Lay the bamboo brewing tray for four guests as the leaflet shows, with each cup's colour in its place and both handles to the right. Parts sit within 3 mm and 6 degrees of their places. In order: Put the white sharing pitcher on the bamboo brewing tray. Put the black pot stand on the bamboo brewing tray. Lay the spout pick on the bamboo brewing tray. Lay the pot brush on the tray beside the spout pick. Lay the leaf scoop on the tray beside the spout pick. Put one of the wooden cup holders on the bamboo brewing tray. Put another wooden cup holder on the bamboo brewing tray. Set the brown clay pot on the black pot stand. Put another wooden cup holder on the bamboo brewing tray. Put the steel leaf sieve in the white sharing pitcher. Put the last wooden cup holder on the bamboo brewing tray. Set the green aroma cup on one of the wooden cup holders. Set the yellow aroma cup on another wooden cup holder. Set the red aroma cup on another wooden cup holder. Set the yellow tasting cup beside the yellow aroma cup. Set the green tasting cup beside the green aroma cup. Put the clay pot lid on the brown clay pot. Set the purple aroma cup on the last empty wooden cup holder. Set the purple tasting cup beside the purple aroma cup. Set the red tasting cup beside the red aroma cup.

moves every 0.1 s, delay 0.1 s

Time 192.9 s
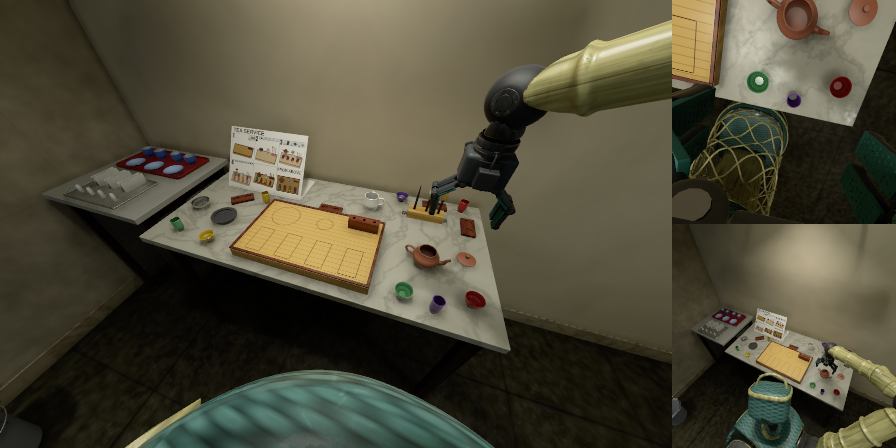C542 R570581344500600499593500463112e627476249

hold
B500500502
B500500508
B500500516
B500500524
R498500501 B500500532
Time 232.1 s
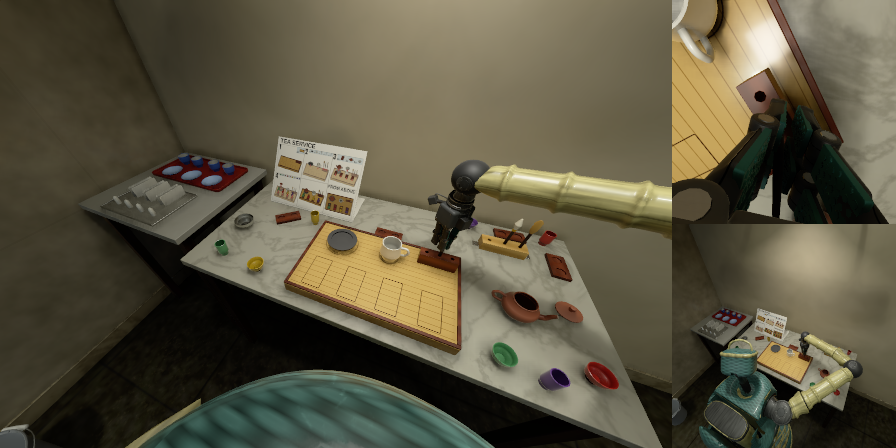C542 R584631371500600500592500539009e661550282

R499500500500500500515
hold
R500500500
hold
hold
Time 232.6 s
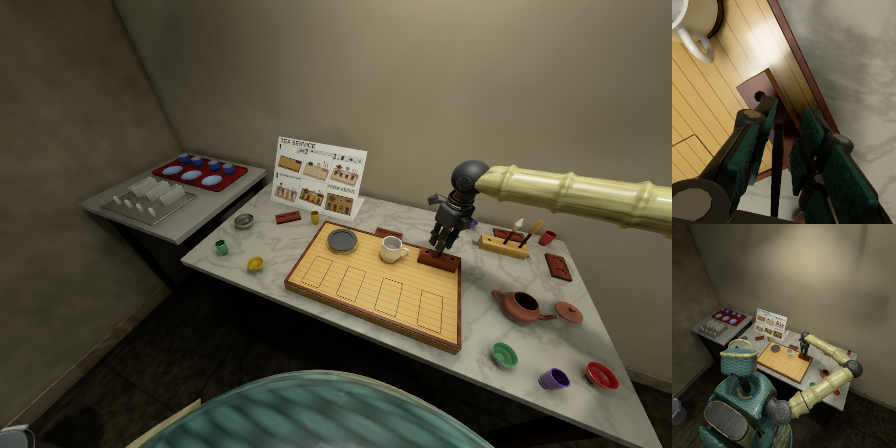C542 R584631371500600500592500539024e661550282

hold
hold
hold
hold
R499493500
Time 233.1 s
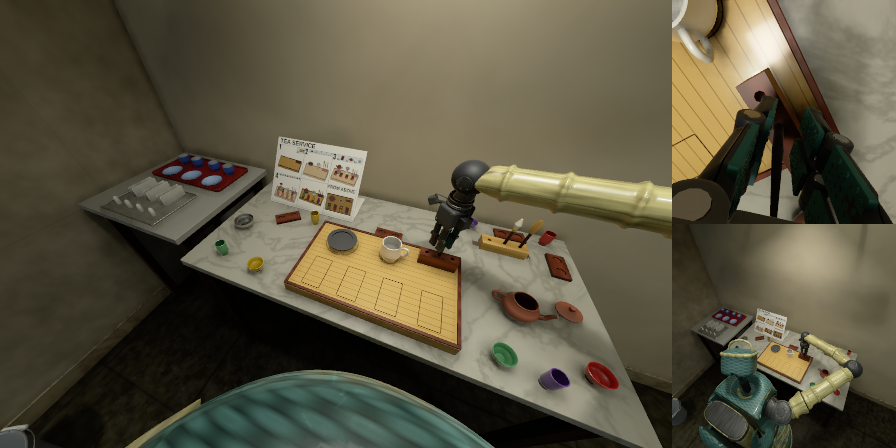C542 R584631371500600500592500539024e661550282

R499486500e499495499
R500477500e500493497
R500470500e499488496
R499465500e498485496
R501465500e498486496
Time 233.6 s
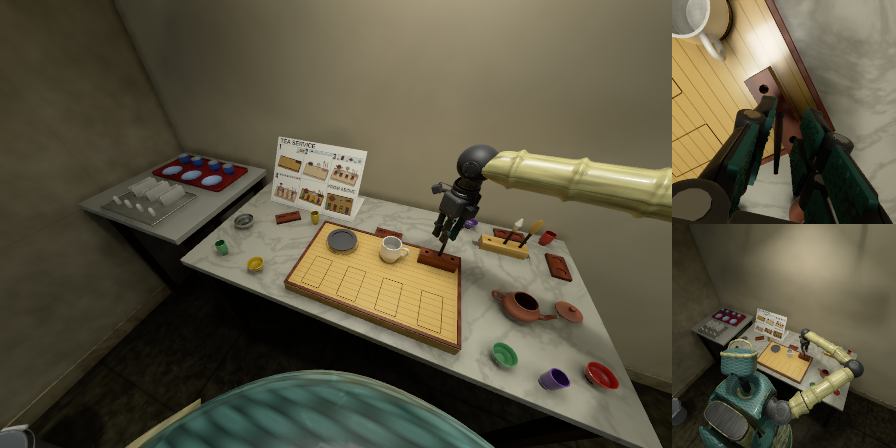C542 R584620371500600500592500539024e661546280

R508466503e499486494
R518469506500499500500e501489492
R534477511499497500500e505497490
R548486516499497500514e507503490
R554494519500497500500e508506490
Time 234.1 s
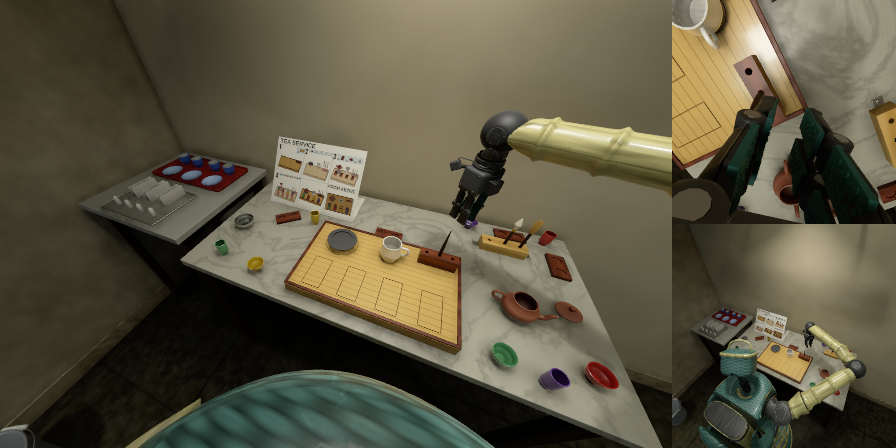C542 R596604375500600499591501542024e662540276

R555497519500496499500e507507492
R555500519500496499500e505508495
R555503519501496499500e504508497
R556507519501496499500e504509497
R556510518500497499500e502510501
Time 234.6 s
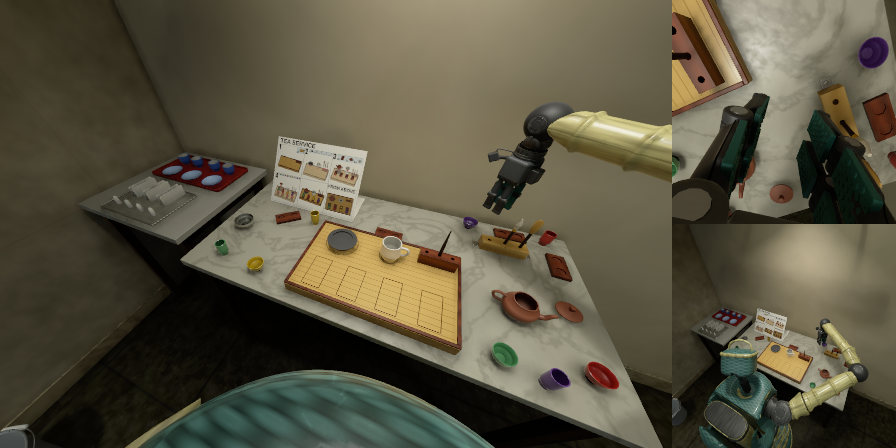C542 R629604387499600499587501549038e665545272

R553513518500497499500e501512503
R549514517501496499500e500511506
R541515514501497499500e499509506
R532515511501498499500e499509506
R519514508e499508506
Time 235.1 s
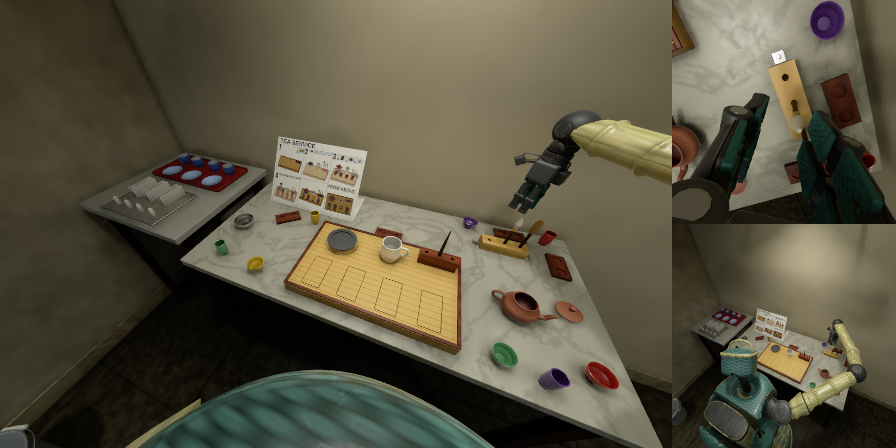C542 R652611394499600499585501553038e665550275

R508513505500499499500e499506504
R501507502e499502502
Re500500499
R499499500501500499500
hold
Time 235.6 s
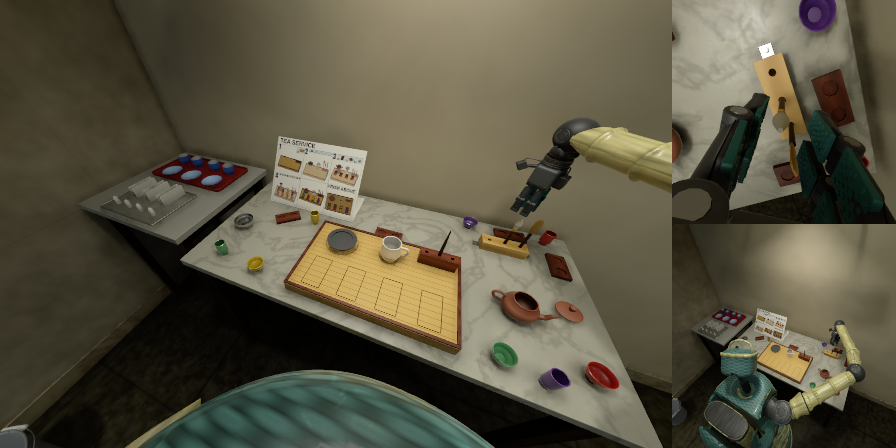C542 R656615396500600499584501554038e665553276

R500501500
R499506500
R499512500
R500521501
R500527501e502514502
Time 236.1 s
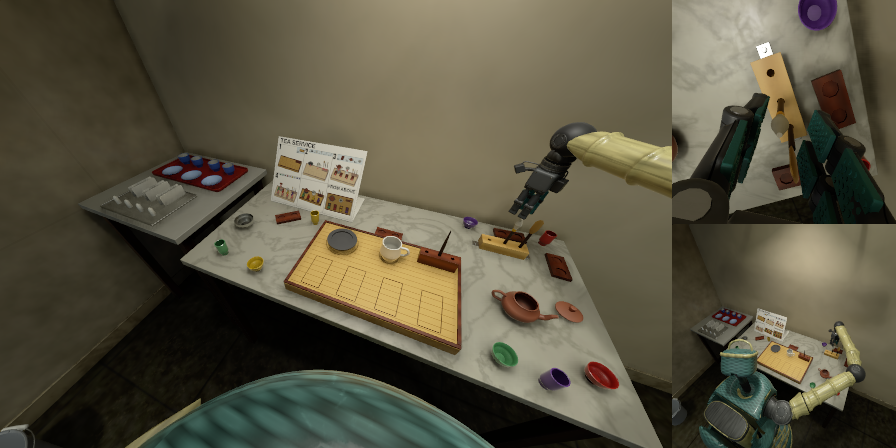C542 R656619396500600500584500554038e665553276

R499527500e502514502
R499521500e501509502
R499515499e501507501
R499510500e501506500
R499506500
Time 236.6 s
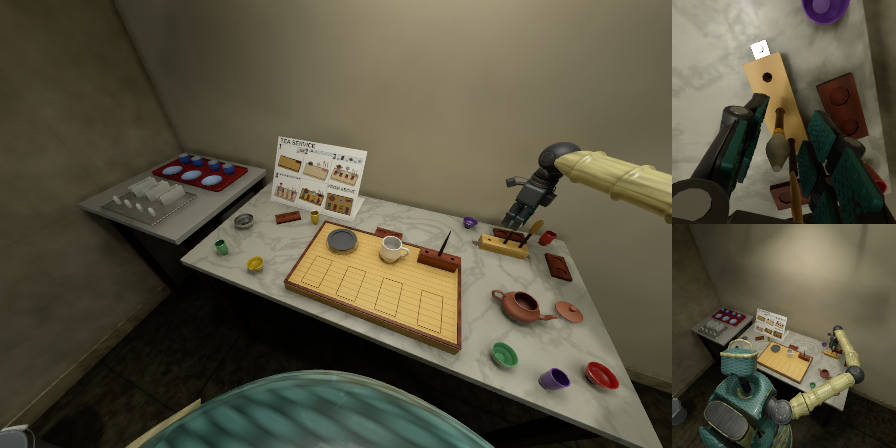C542 R656631396500600500584500554038e666559277

hold
hold
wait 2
R500499500500500500473
hold
hold
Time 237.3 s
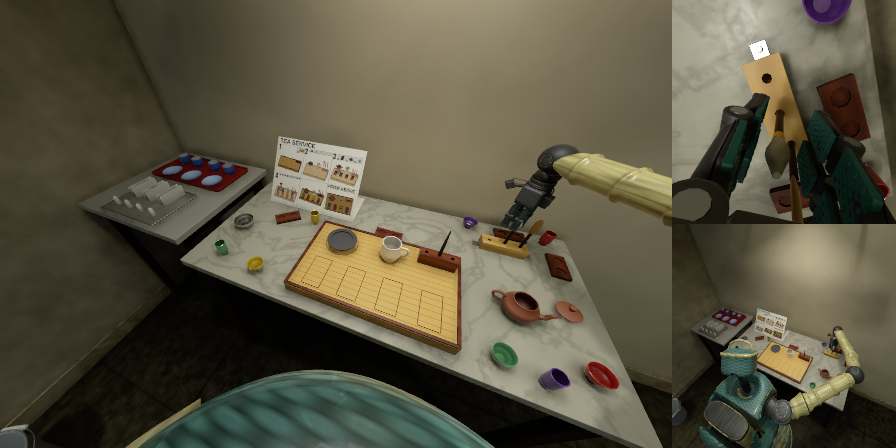C542 R656632396500600500584500554038e666560277

hold
R499500500
hold
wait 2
R499494500
R499487500
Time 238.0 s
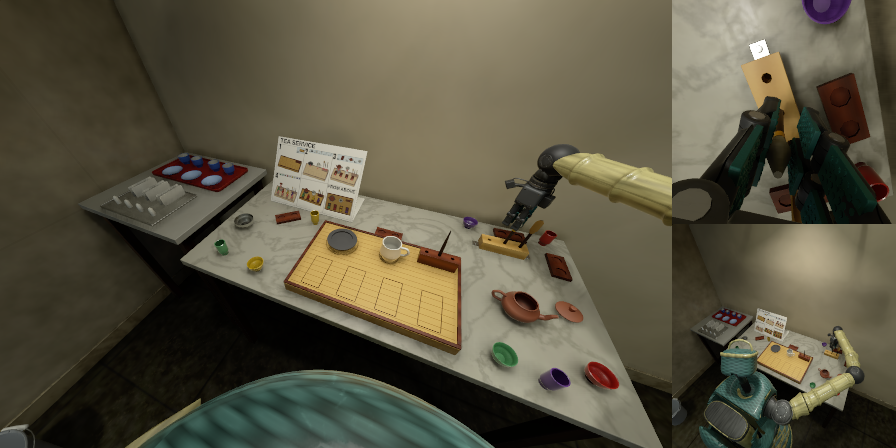C542 R656632396500600500584500554019e666560277

R499481500
R499477500
R498476499500501500500e499491500
R496476498499503500500e499492498
R489476494499509500500e500489496
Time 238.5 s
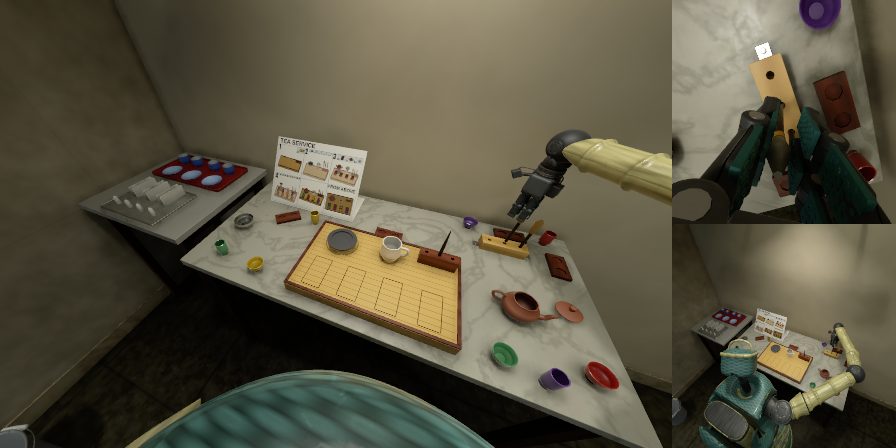C542 R656621396500600500585500553019e666555276

R479477490500515500500e502487492
R471480486500521500500e503488489
R467482483500525500500e502487491
R466485482499527500500e502487489
R465486482499528501500e501487492
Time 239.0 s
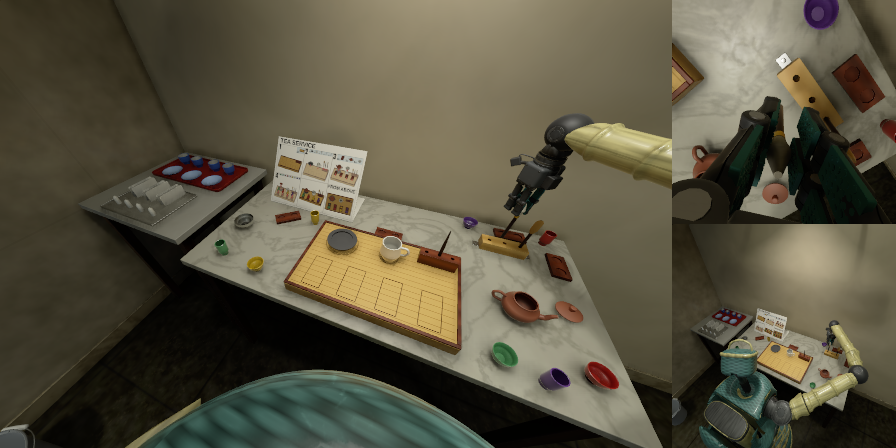C542 R642610389501600500598499519019e667549272

R465489482499528501500e501489492
R465491482499528501500e500489493
R464494482499528501500e500490493
R462495482500527500500e499490496
R462498482500527500500e498490497
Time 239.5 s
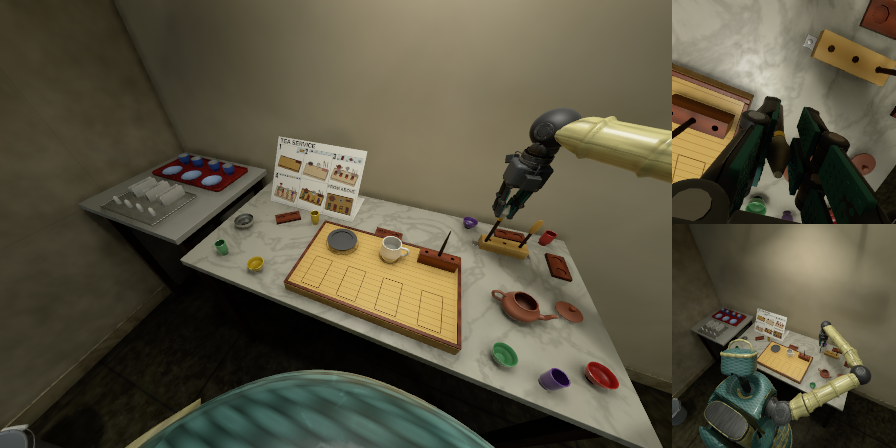C542 R623605379500600500594499467019e667542267

R463499482499528501500e497490499
R465501481499527501500e498492499
R466503483500525501500e497492500
R470506486500522501500e497495502
R476508488499517501500
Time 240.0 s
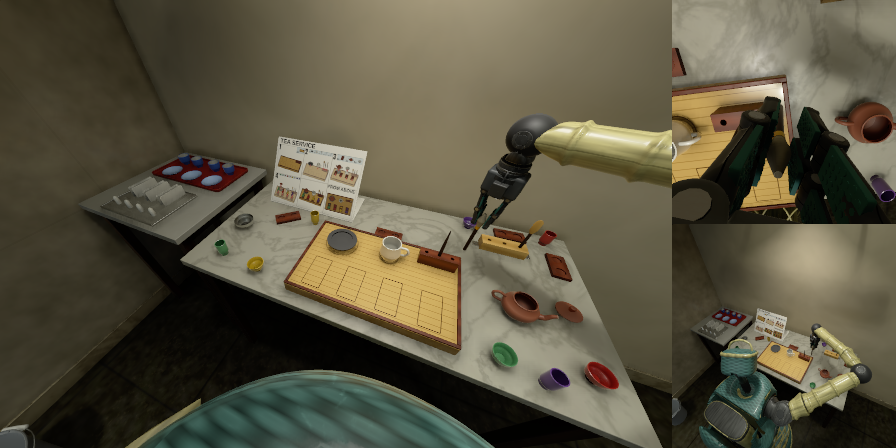C542 R604605369500600500567500425019e666537266

R484509492499511500500
R491510496500506500500
hold
hold
hold
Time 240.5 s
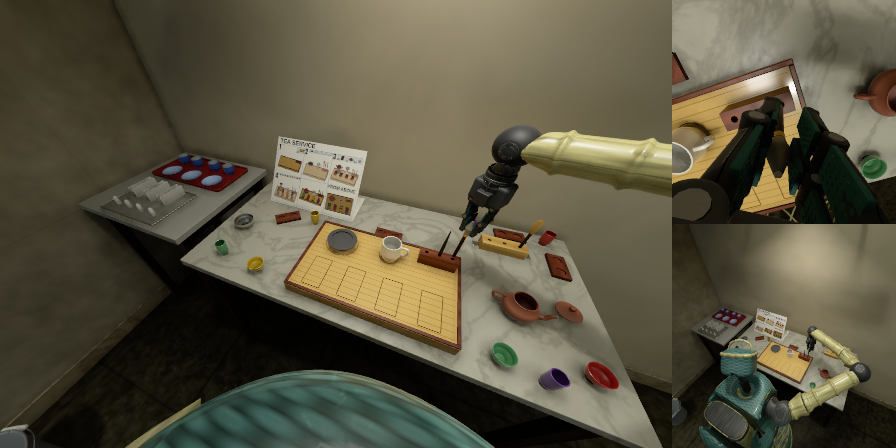C542 R598609366500600499555499416019e665536268

hold
R499500500
R499502500
R500504500
R500505500
R499506500
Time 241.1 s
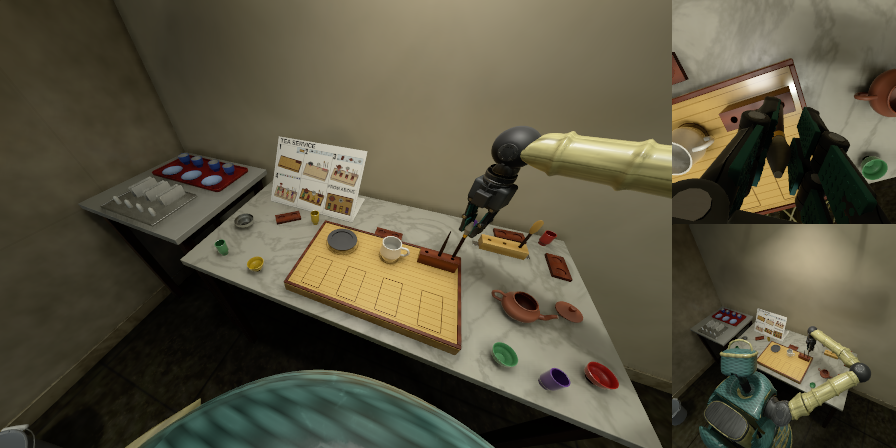C542 R598610366500600499555499416019e665536268

R499506500
R500505500
R500505500
R499505500
R499505500500501500500
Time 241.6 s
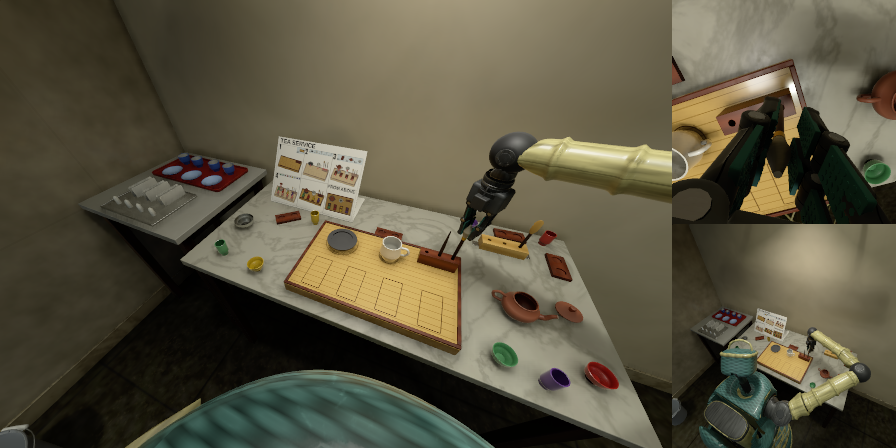C542 R598614366500600499555499416019e665537268

R499505500e502506500
R500505500
R500505500
R500504500
R499505500
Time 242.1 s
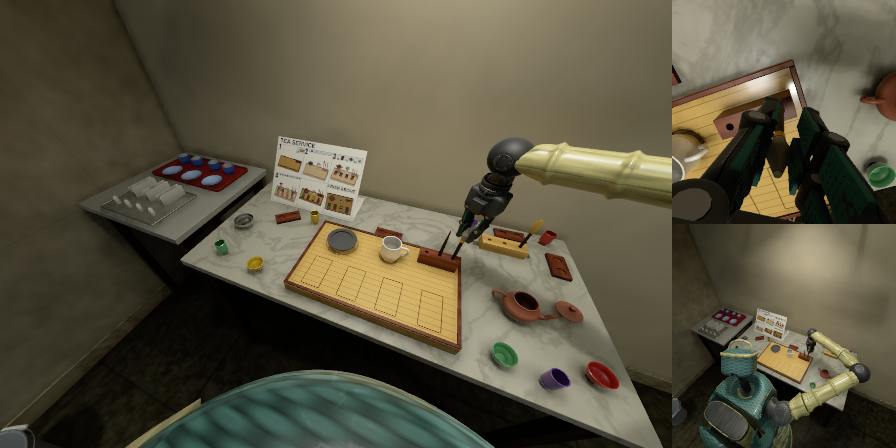C542 R598616366500600499554499416019e665539269

R499505500
R500505500
R500505500
R499505500
R499505500
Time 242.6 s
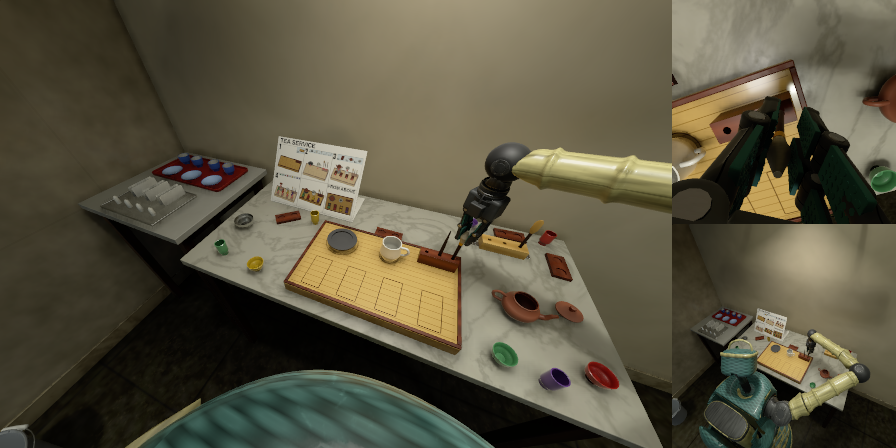C542 R598619366500600499554499416019e665540269

R499505500
R499505500
R500504500
R500502500
hold
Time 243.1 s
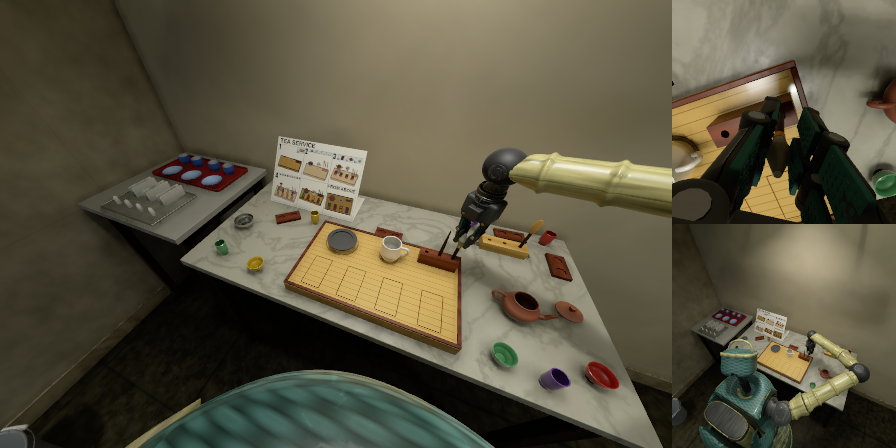C542 R598622366500600499554499416019e665540270

hold
R500501500500500500515
hold
hold
R499500500
hold
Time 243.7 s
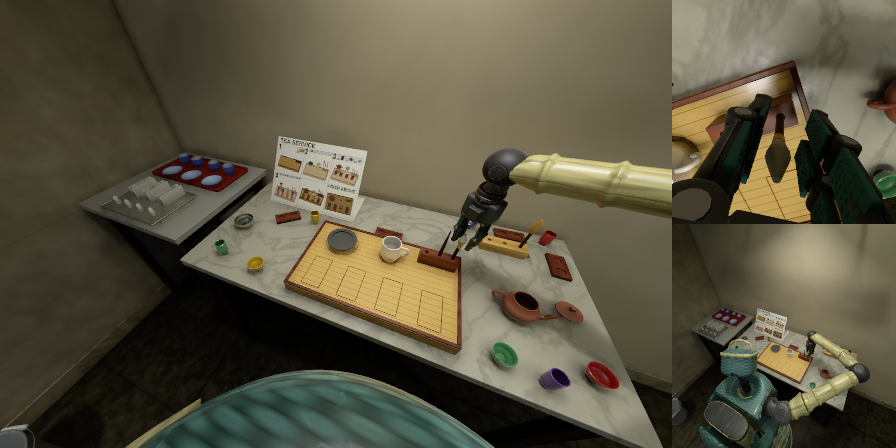C542 R598622366500600499554499416034e665541270

hold
hold
hold
hold
hold
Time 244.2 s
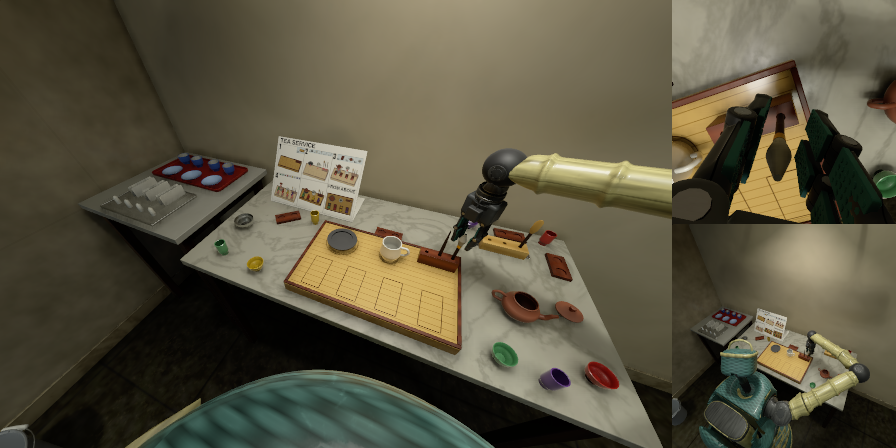C542 R598622366500600499554499416034e665541270

hold
hold
R500493500
R500485500e501497497
R499475500e500493496
R500469500500498500500e499489495
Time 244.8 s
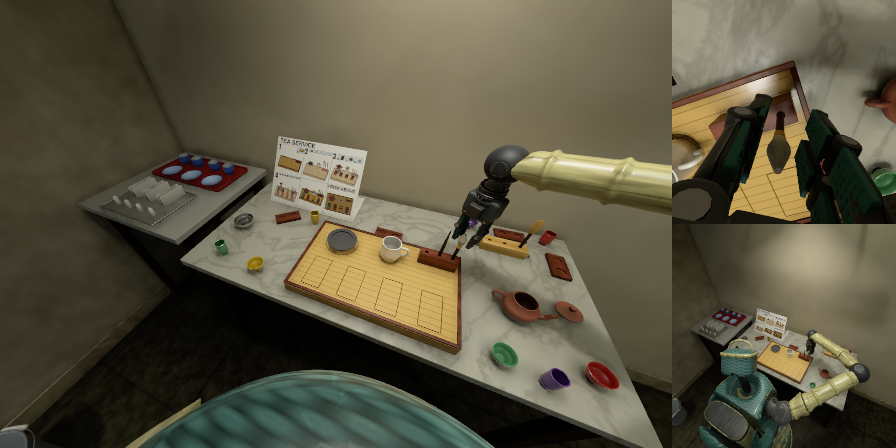C542 R598619366500600499554499416034e665540269

R508469503500491500500e500491494
R518473506500484500500e502496493
R526481509500477500500e503502494
R531489511500472500500e504506495
R533493511500471500500e505508496
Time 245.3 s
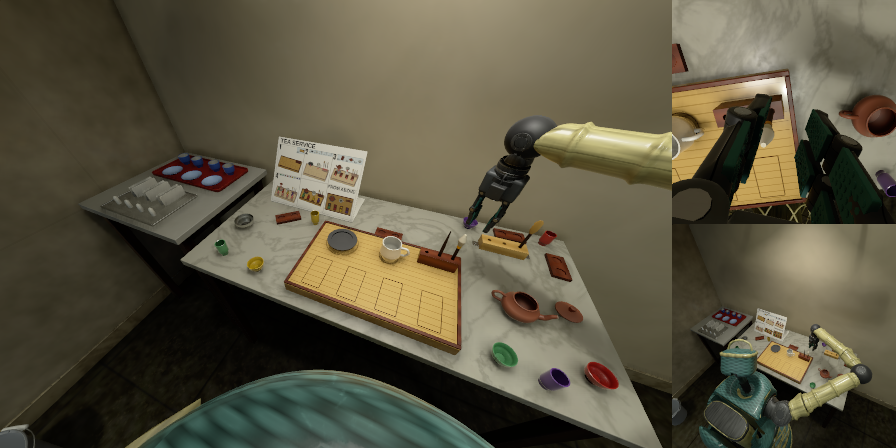C542 R607604369500600499576500435034e667538265

R533494511500470499492e504507497
R532496511500470499500e503508499
R532498512500470499500e503509499
R533499511500470500500e503508499
R533500511501470500500e503508499
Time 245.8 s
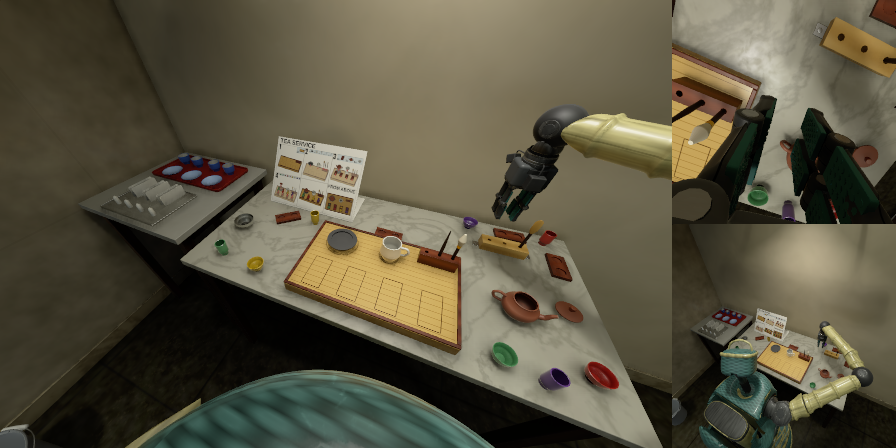C542 R623602375500600499598500481026e668542264

R533501511501470499500e503509499
R532503511500470499500e501508503
R531504512500470499500e501508503
R531504512501470499500e501508503
R532506511501469500500e500507504
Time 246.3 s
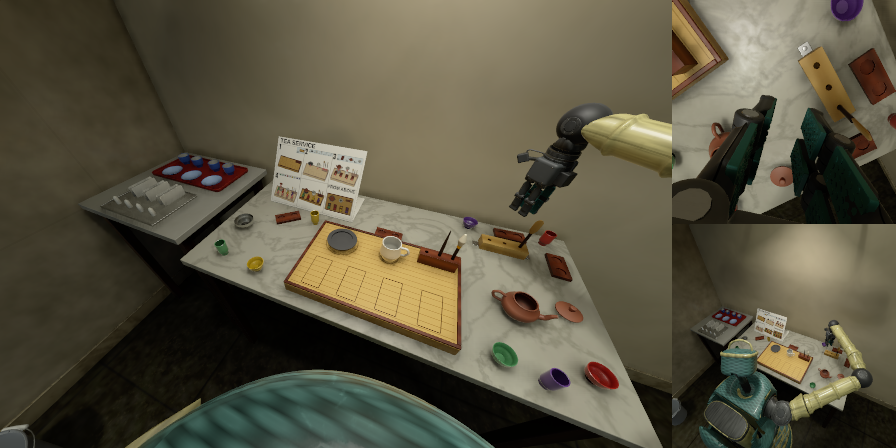C542 R642603382500600499593501538026e669547265

R532508510500470500500e500510505
R532508511501471499500e500510506
R530510511501471499500e499508506
R525510509501475499500e499508506
R519511507500480499500e499508505
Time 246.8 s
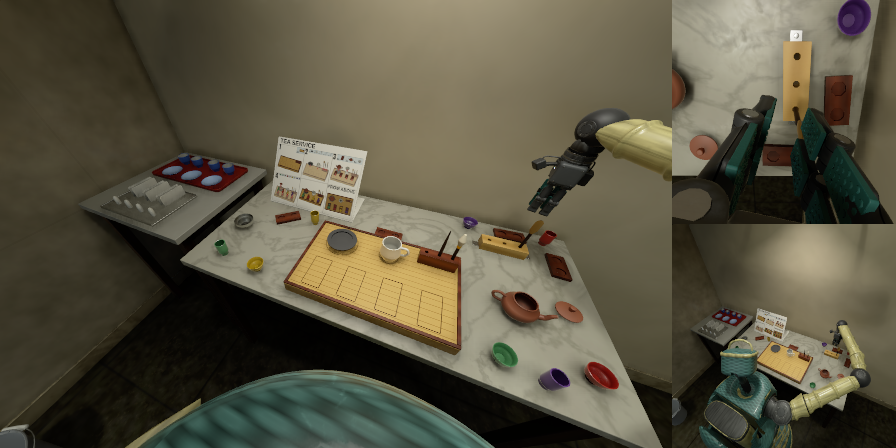C542 R660608388499600499557501582026e669551268

R512511505500487499500
R507510503501493499500
R503506501
R500501500500499500500
R499499500
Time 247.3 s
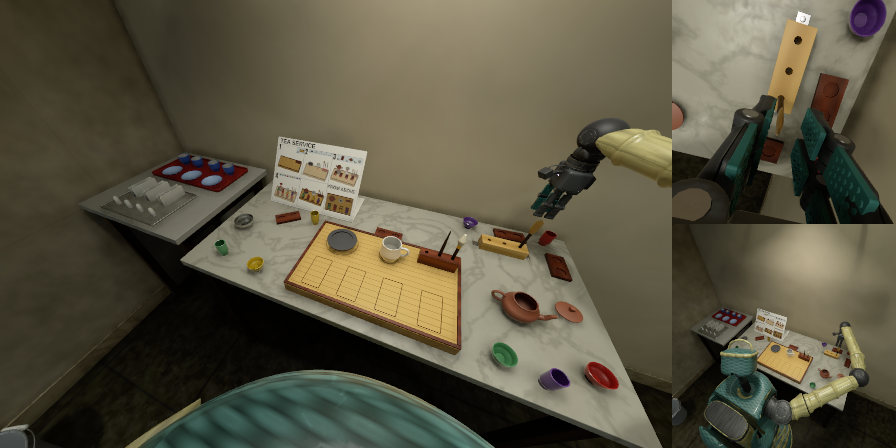C542 R667613390500600500538500593026e669555270

hold
hold
hold
hold
R498499499
hold
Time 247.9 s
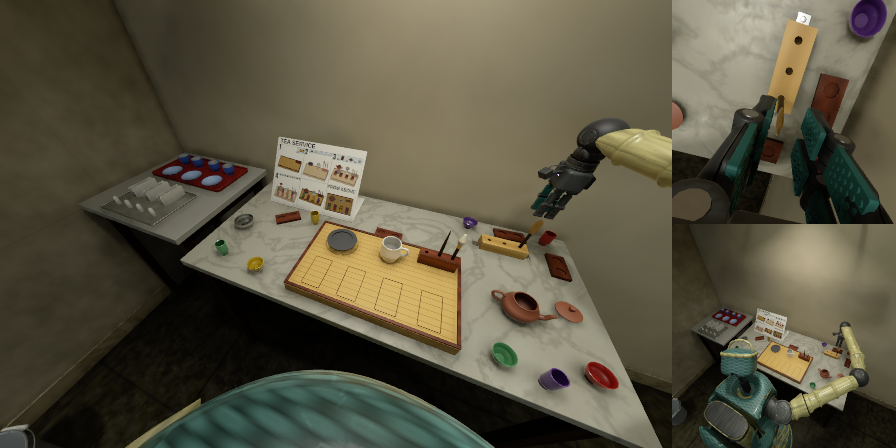C542 R667613390500600500537501593026e669555270

hold
hold
R500506501
R500514500
R499525500e502512500
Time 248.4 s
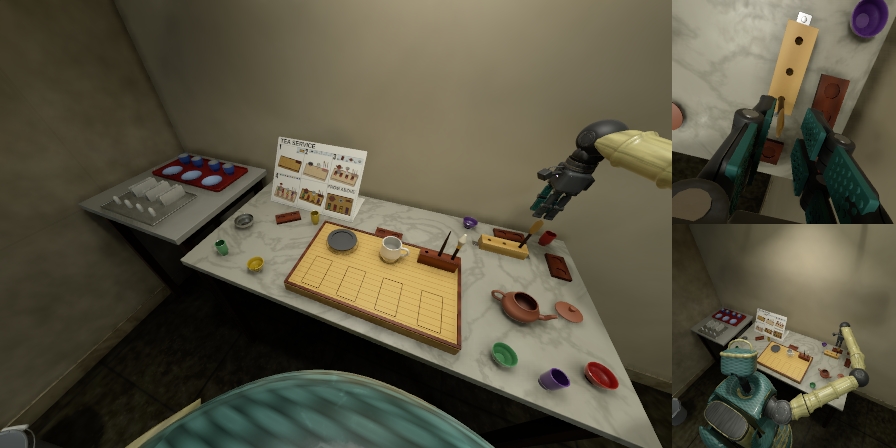C542 R667615390500600500537501593026e669555270

R499532500e502514501
R500531500e502513500
R499525500e502512499
R499517500
R499512500
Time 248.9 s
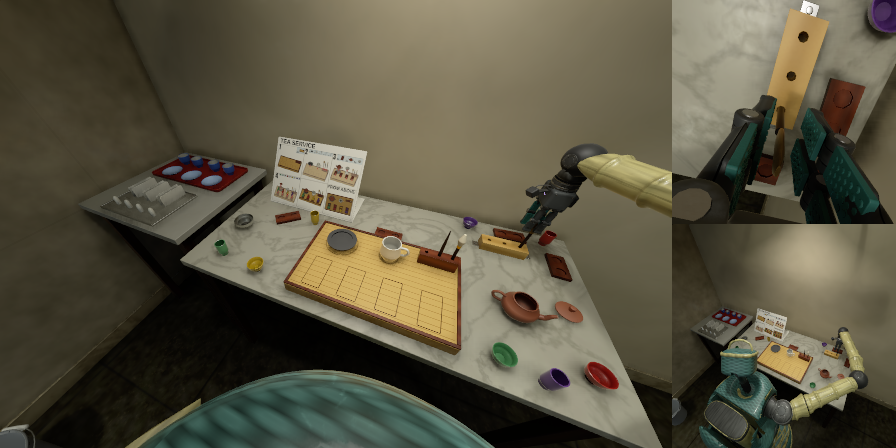C542 R666630390499600499537501593026e670561270

R499506500
hold
hold
hold
R499499500500500500474
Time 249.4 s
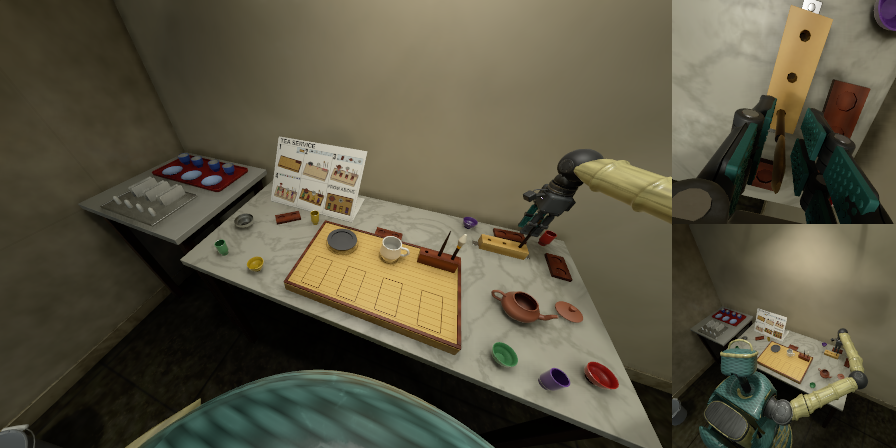C542 R666633390500600500537501593026e670563270

hold
hold
hold
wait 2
R499493500
R499486500
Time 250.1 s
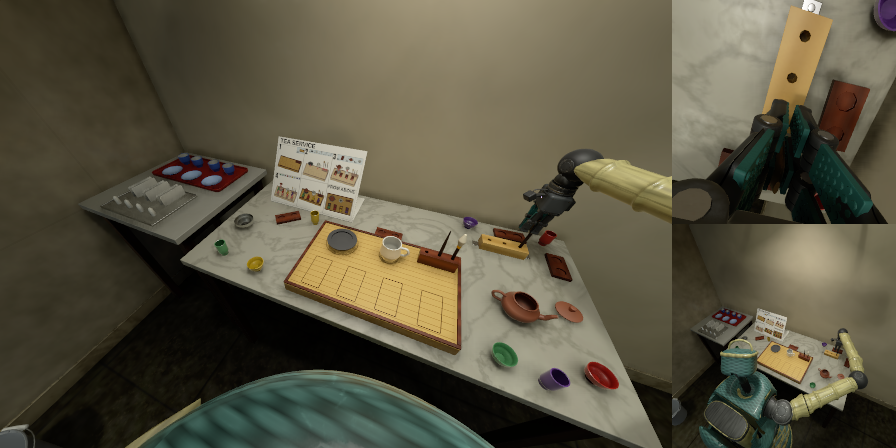C542 R666633390499600500537501593006e670563270

R499480500
R499477500
R497475501e499493499
R492475500
R478478500
